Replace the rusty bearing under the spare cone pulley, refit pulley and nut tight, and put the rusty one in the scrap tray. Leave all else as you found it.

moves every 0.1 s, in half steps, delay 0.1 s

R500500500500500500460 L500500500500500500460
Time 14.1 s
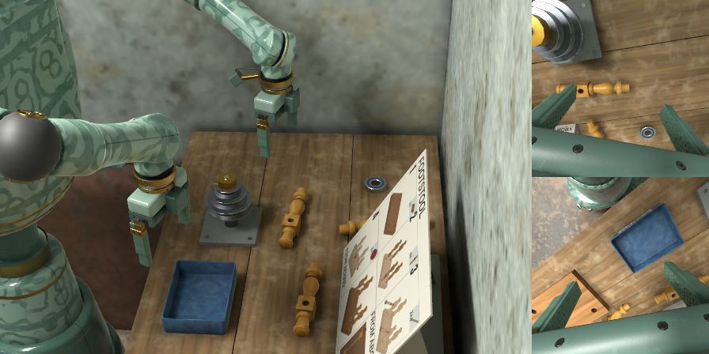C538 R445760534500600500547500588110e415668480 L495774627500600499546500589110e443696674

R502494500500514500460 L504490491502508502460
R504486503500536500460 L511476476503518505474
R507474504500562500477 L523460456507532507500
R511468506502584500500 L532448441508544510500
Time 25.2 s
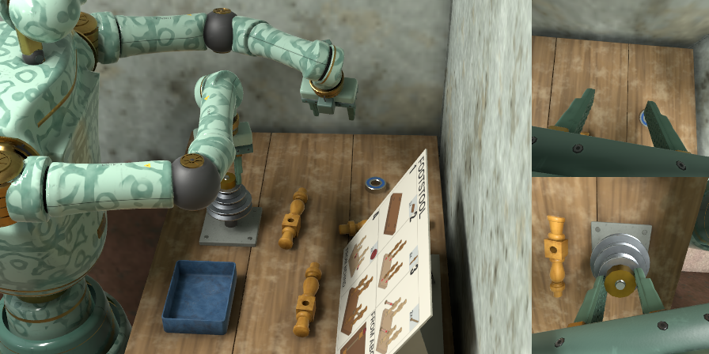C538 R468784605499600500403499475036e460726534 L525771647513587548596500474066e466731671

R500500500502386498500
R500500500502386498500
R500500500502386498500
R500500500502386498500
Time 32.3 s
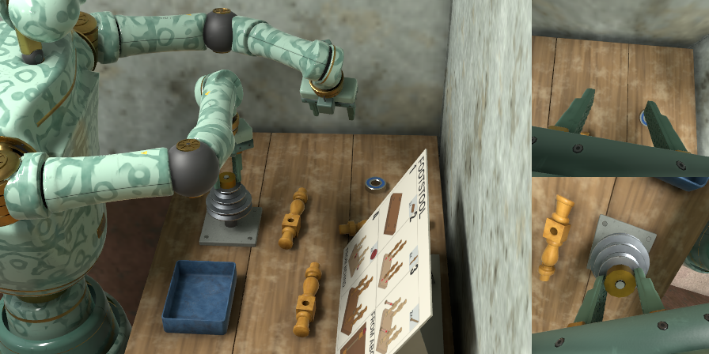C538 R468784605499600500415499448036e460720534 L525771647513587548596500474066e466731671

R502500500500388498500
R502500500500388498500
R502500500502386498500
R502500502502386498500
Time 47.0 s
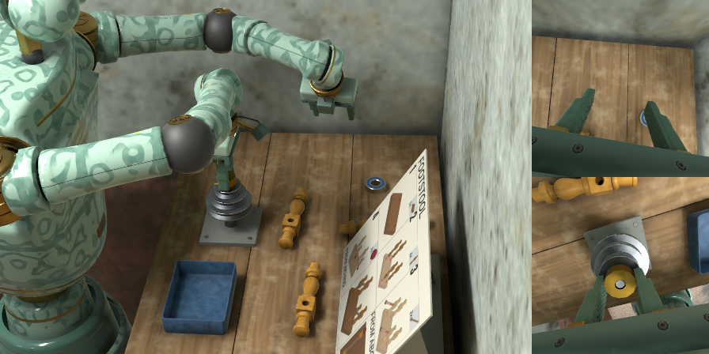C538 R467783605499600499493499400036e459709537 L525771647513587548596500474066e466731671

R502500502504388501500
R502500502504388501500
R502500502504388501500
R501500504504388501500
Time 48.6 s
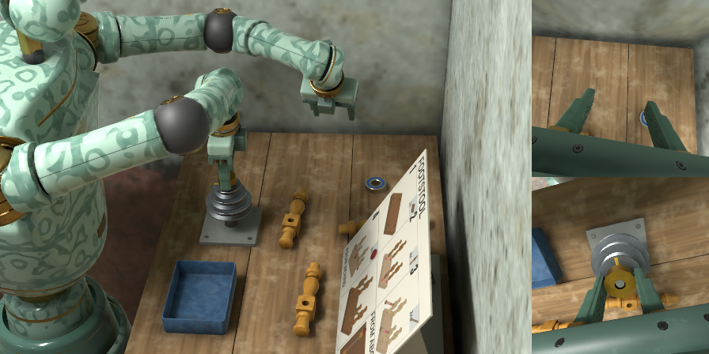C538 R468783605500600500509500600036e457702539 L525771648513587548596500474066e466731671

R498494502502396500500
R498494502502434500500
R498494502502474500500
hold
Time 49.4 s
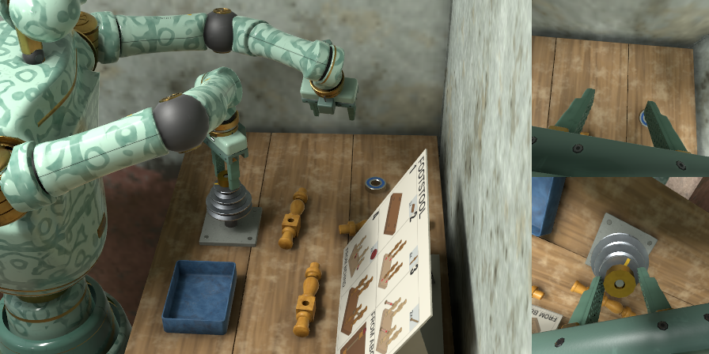C538 R468783605500600500445500584045e457701539 L525771647513587548596500474066e466731671

R498502498500594502500
R500502500500612500500
R500500500500614500500
R498498500500614500500
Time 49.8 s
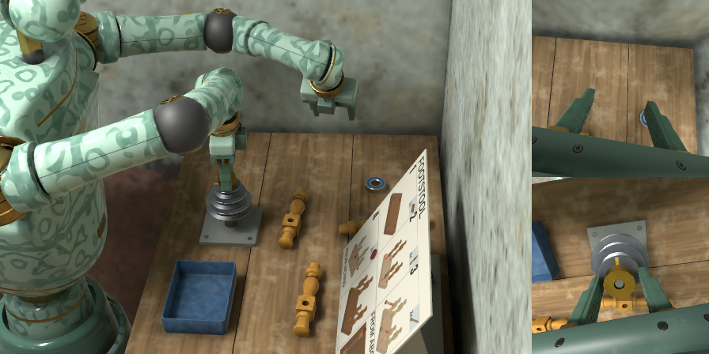C538 R468783605500600500502500600047e457701539 L525771648513587548596500474066e466731671

R498498500500614500500
R498500500500614500500
R500500500500614500500
R500498500500614500500
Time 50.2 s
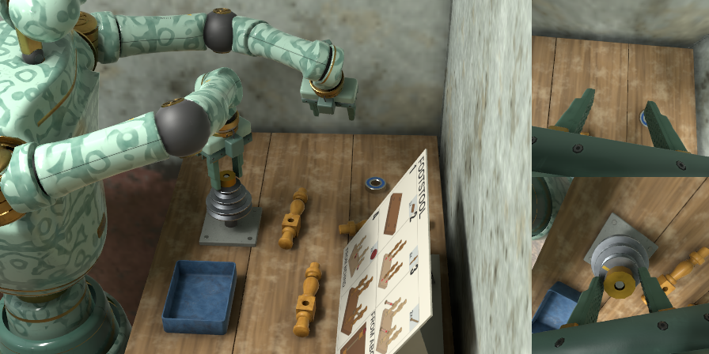C538 R468783605500600500575500567047e458703538 L525771647513587548596500474066e466731671

R498498500500614502500
R498500500498614502500
R500500500498614500500e503512496
R500498500498614500500
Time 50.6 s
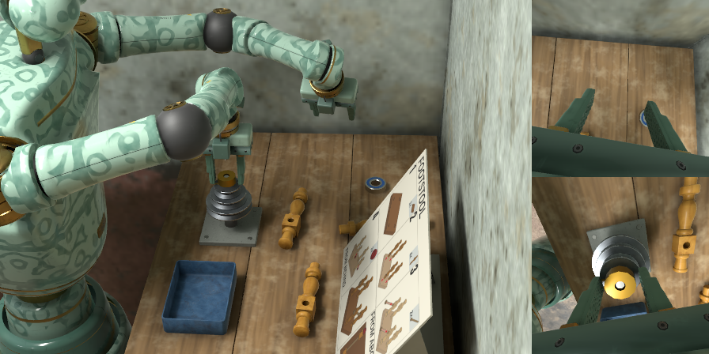C538 R468783605499600500598501480047e458704538 L525771647513587548596500474066e466731671

R498498500500614500500
R498500500500614500500
R498500500500614500500
R500500500498614500500
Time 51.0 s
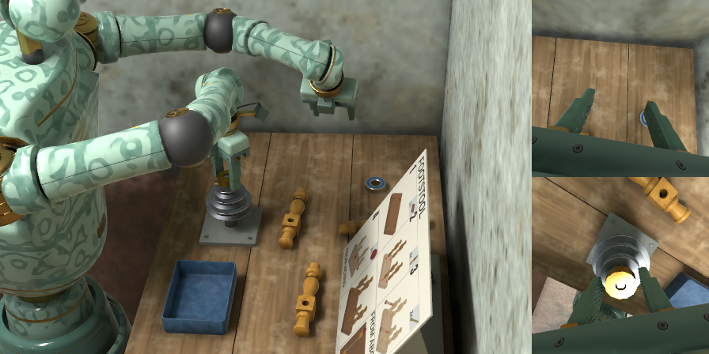C538 R468783605499600500552501415047e459706537 L525771647513587548596500474066e466731671

R498500500498614500500
R498500502500614500500
R498498500500614500500
R500498500500614500500
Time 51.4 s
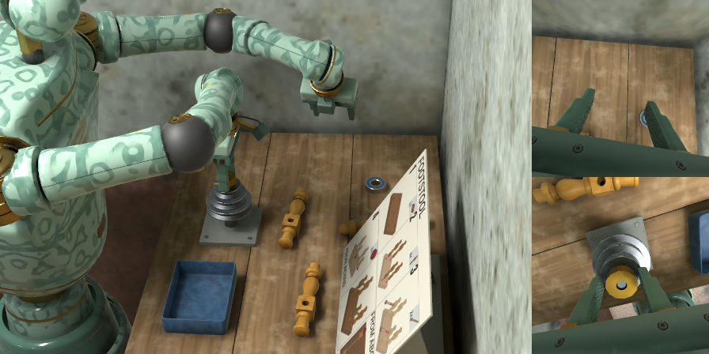C538 R468783606500600500473500404047e459709536 L525771648513587548596500474066e466731671

R498500500498608502500
R498500500500578500500
R498498500500544500477
R500498500500518500500
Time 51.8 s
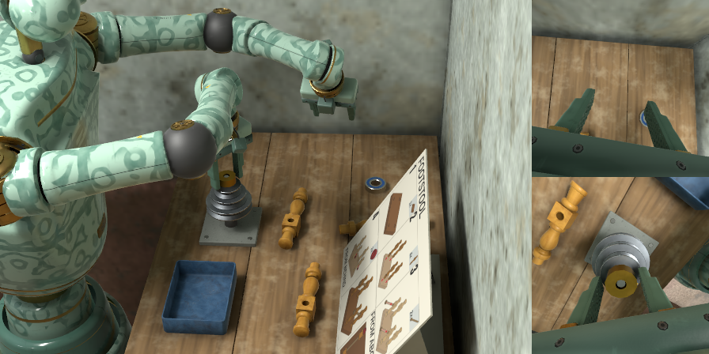C538 R468783605500600500420500441047e460711536 L525771648513587548596500474066e466731671

R500500500500500500500
R502500502500460500500
R500500502500418500500
R500500502500394498500
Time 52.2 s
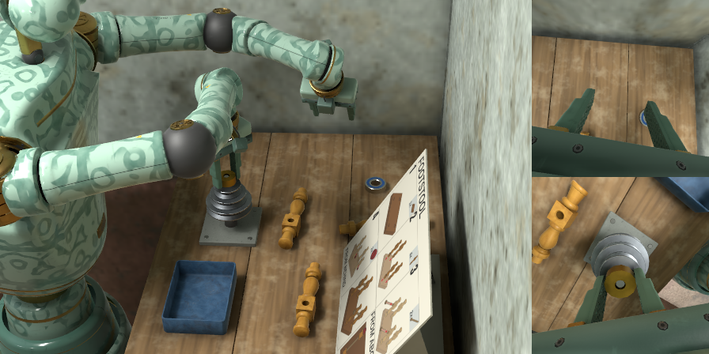C538 R468783605499600500428499430036e459711536 L525771647513587548596500474066e466731671

R502500502502388498500
R502500502502388498500
R502500502502390498500
R502500502502390498500
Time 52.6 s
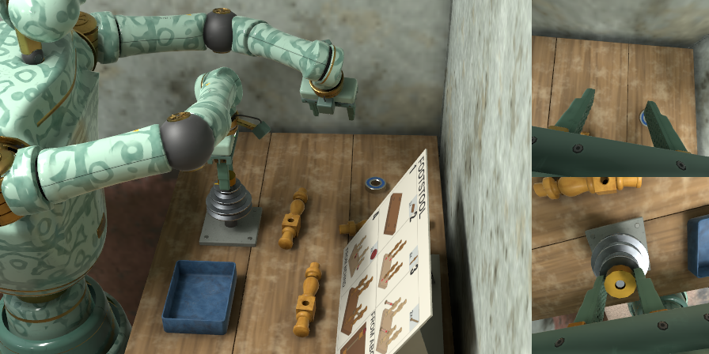C538 R468783605499600499498499400036e459708537 L525771647513587548596500474066e466731671

R502500502502388498500
R502500502502388500500
R502500502504388501500
R502500502504388501500
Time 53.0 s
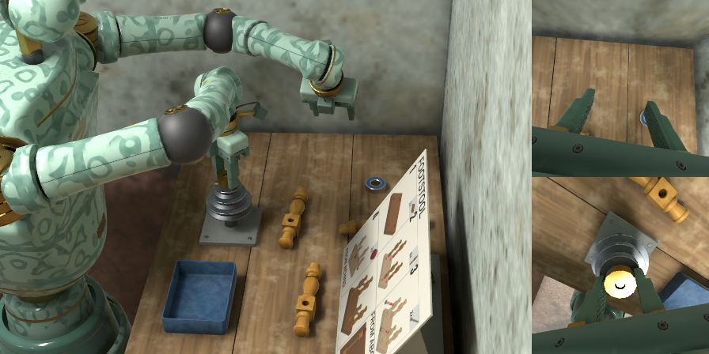C538 R468783605500600499569499428036e458706538 L525771647513587548596500474066e466731671

R500500502504390501500
R499500504502390500500
R499500504502388500500
R499500504502388502500
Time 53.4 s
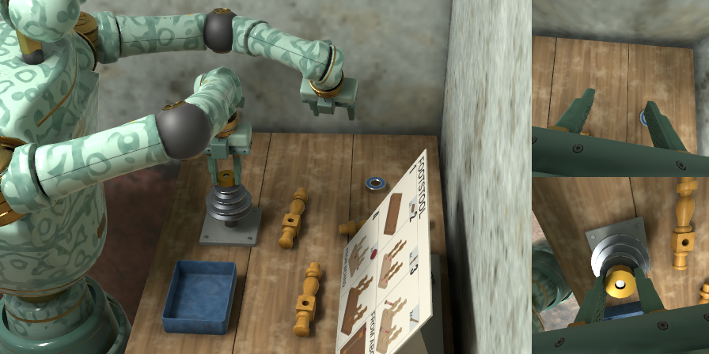C538 R468783605500600499600500498036e458704538 L525771647513587548596500474066e466731671

R499498504502388502500
R500498502502388502500
R500498502502388502500
R500496502502390500500
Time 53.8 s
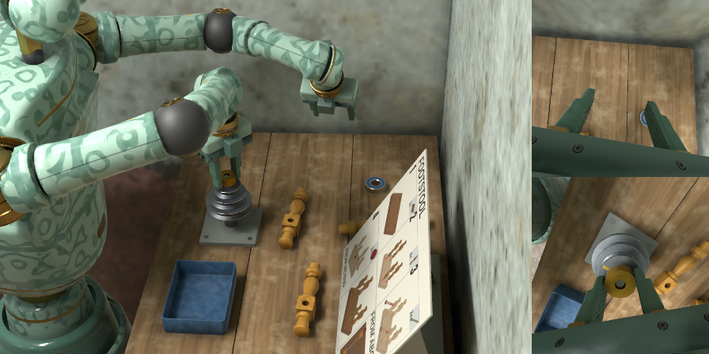C538 R468782605500600500572500569036e458702539 L525771647513587548596500474066e466731671

R500496502502390500500
R500496502502388500500
R500494502502390500500
R500494502502390500500
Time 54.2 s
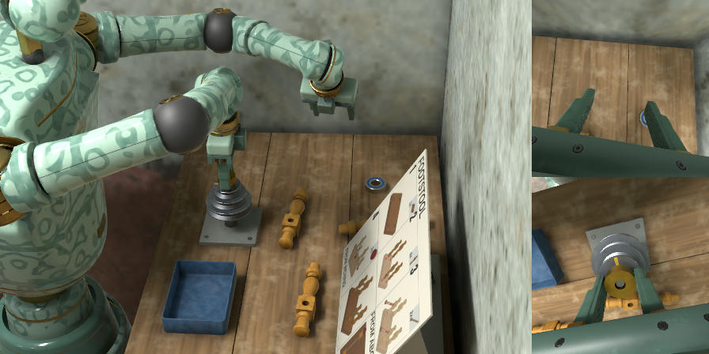C538 R468782605500600500501500600036e457701539 L525771648513587548596500474066e466731671

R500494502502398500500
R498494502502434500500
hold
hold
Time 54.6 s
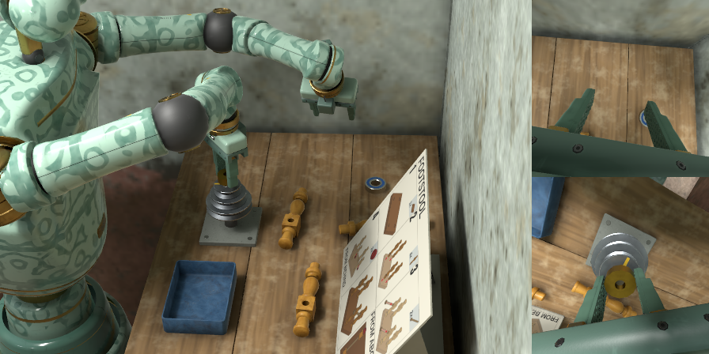C538 R468782605500600500446499584036e457700539 L525771647513587548596500474066e466731671

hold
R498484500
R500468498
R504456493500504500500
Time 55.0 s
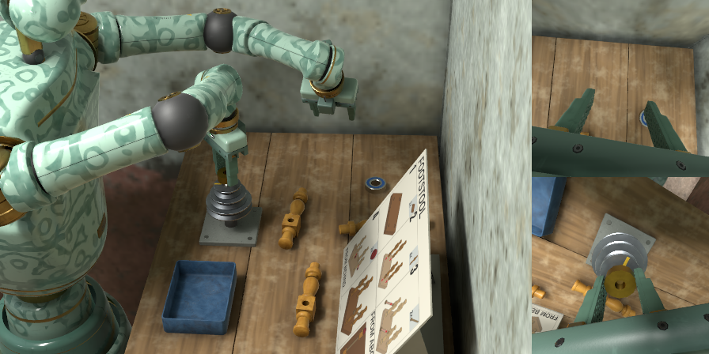C538 R468781605500600500446499584036e457700539 L525771648513587548596500474066e466731671

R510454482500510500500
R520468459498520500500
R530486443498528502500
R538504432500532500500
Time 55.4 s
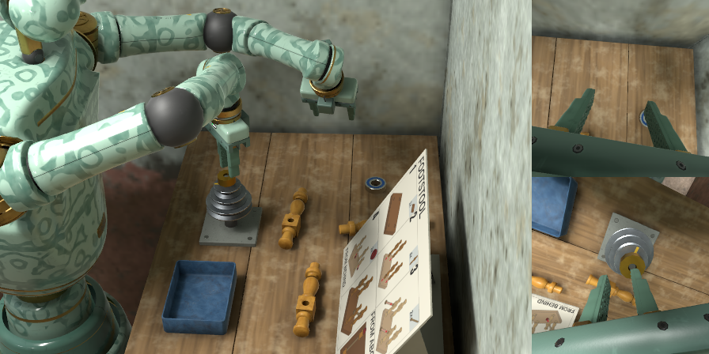C538 R471772600500600500454500589024e456695534 L525771648513587548596500474066e466731671

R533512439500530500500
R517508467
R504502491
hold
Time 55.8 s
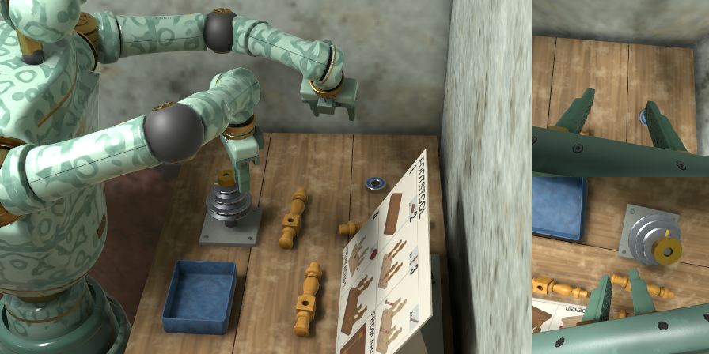C538 R476774590499600500470499595024e457695525 L525771647513587548596500474066e466731671

R497498504500498500523
R488496518500492500500
R478494536500482500500
R467496555500474498500
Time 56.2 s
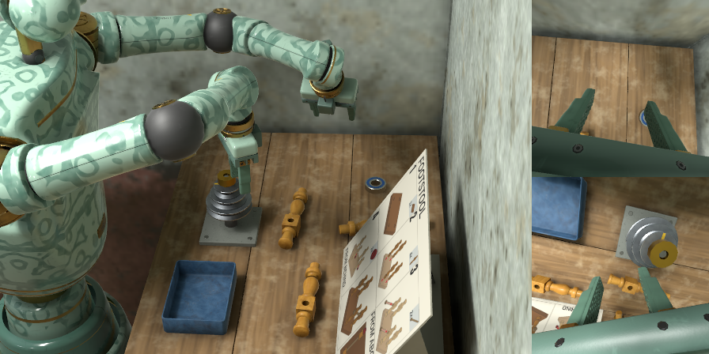C538 R476774591499600500467500594047e457695526 L525771647513587548596500474066e466731671

R463502564500470498500
R467516555500472500500
R476526538500480500500
R488528518
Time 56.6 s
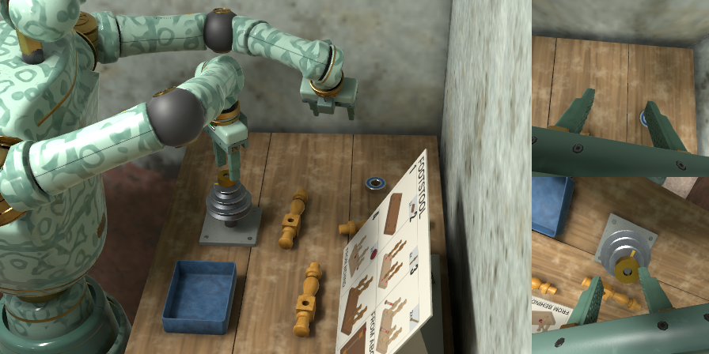C538 R469775604500600500448500585047e456696536 L525771648513587548596500474066e466731671

R495526505
R500524500
R500520500
hold
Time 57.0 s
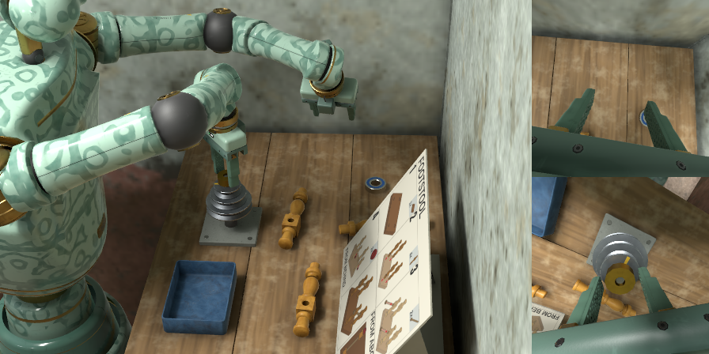C538 R468780605500600500446500584047e457699539 L525771647513587548596500474066e466731671

R498502500
R498500500500500500477
hold
hold
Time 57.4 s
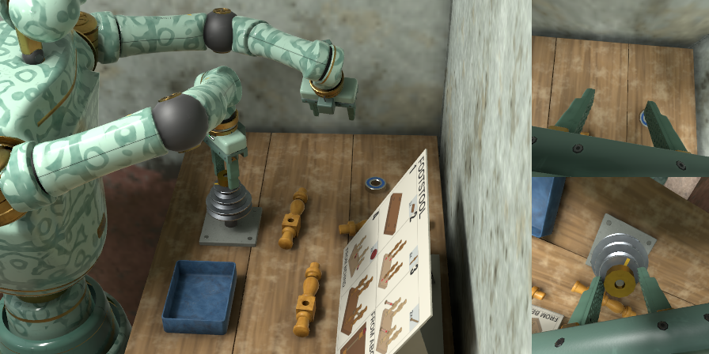C538 R468782605500600500446500584045e457700539 L525771648513587548596500474066e466731671

hold
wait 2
R498496502500492500500
R498494502500484500500
R498492502500480500500
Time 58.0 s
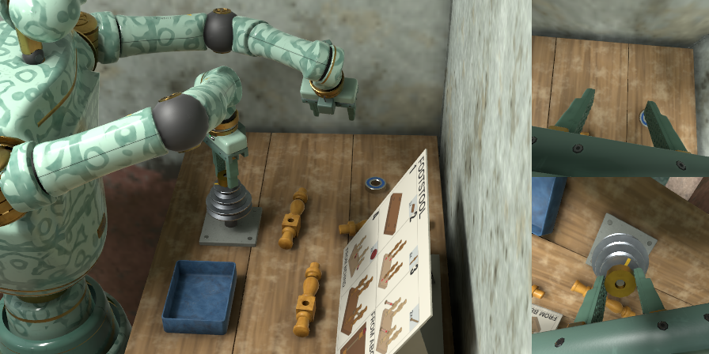C538 R468782605500600500444500583036e457700539 L525771647513587548596500474066e466731671

R498490502500476500500
R498490502502478500500
R498492500502486500500
R500496500500494500500
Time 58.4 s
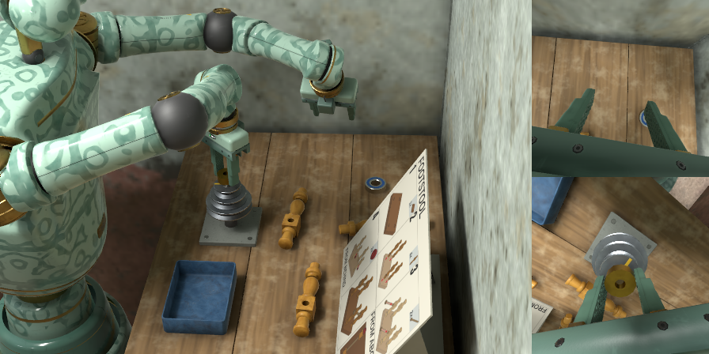C538 R468781605500600500433500575037e457700539 L525771648513587548596500474066e466731671

R500498500
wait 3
R498498500
hold
R498496500
hold
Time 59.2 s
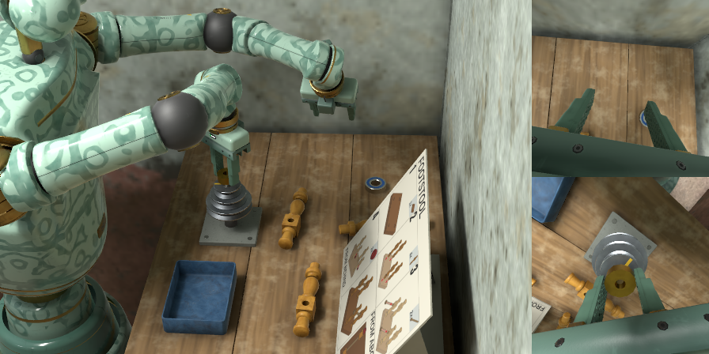C538 R468781605500600500432500573036e457700539 L525771648513587548596500474066e466731671

hold
hold
R498486500
R498472498
R502464492500504500500
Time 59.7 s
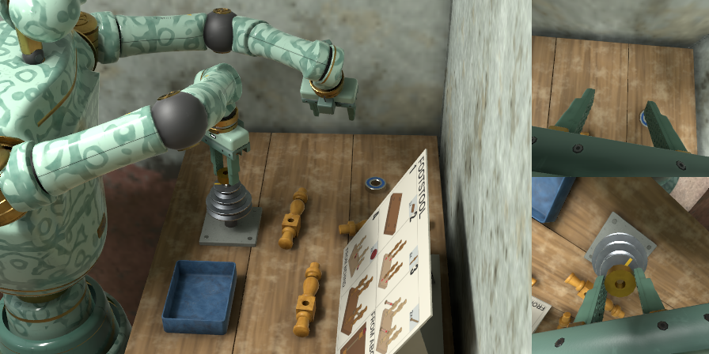C538 R468780605500600500432500574036e457699539 L525771648513587548596500474066e466731671

R507466483500510500500
R516480469500518500500
R523500456500526500500
R529520447500532500500
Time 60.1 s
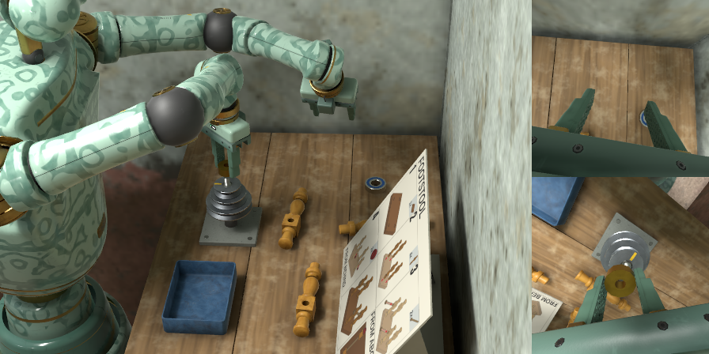C538 R469774602500600500437500578036e456695535 L525771648513587548596500474066e466731671

R532534443500534500500
R532540443500536500500
R532544441498536500500
R530548441498536500500
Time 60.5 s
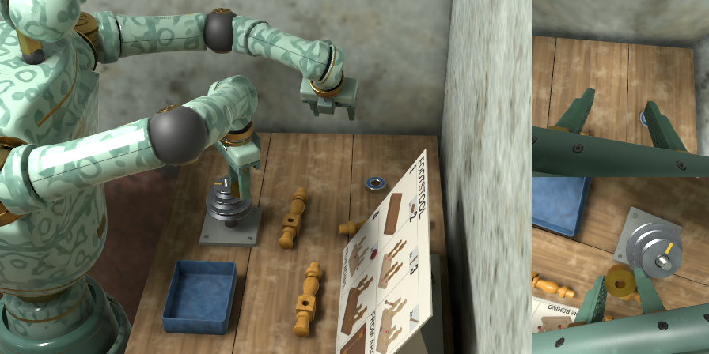C538 R476780590500600501458499591036e458698526 L525771647513587548596500474066e466731671

R530550443500534500500
R530554443500534500500
R532558441500536498500
R532564443500536498500
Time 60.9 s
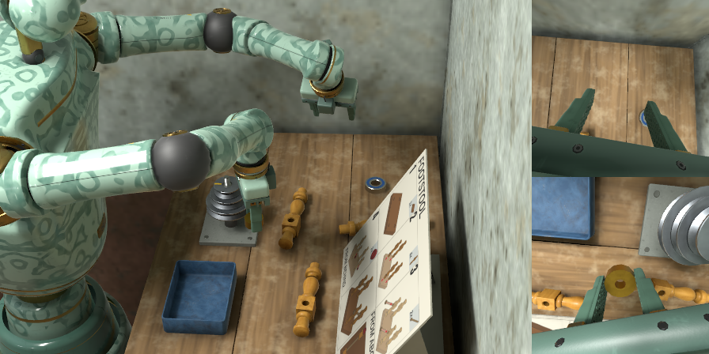C538 R482791578499600500482500598036e459705517 L525771647513587548596500474066e466731671

R529570447500532500500
R522570460500524500500
R514566472500516500500
R506550489
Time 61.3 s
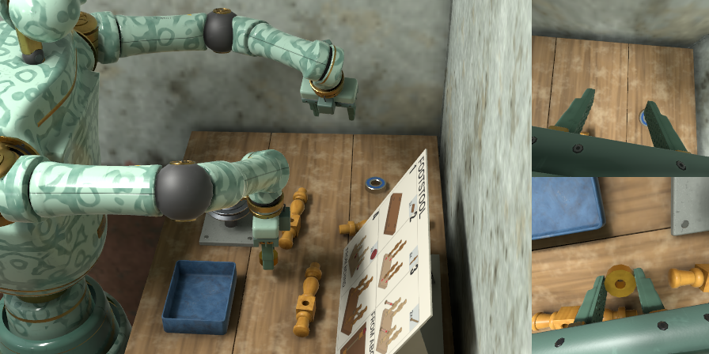C538 R489806567499600500505500600036e459715512 L525771647513587548596500474066e466731671

R500536498
R498518500
R498504500500500498500
hold
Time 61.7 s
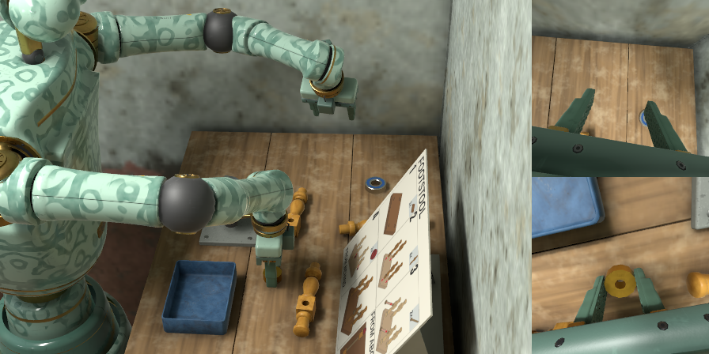C538 R489814566500600500509500600036e459720512 L525771648513587548596500474066e466731671

hold
R498502500500500500524
R498500500
R500496500
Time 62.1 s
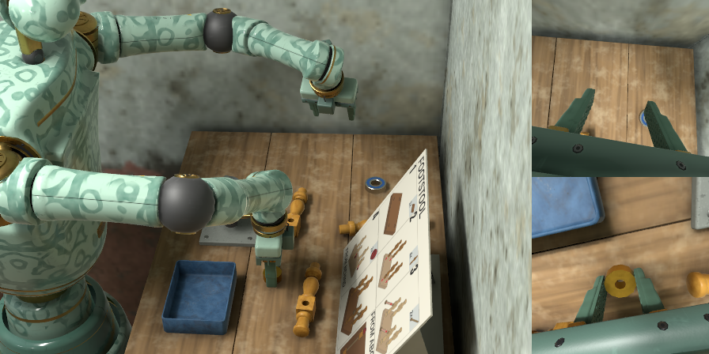C538 R489814566500600500509500600036e459720512 L525771648513587548596500474066e466731671

R500492500
R500476500
R498460502500500500510
R497438504
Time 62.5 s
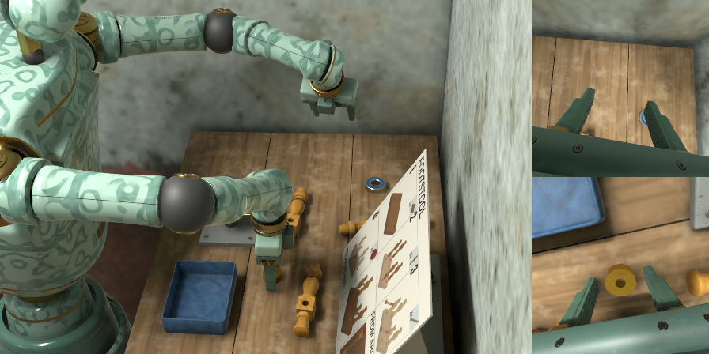C538 R489813565500600500509500600060e459719512 L525771647513587548596500474066e466731671

R495422507
R488408518
R482406531
R473412546
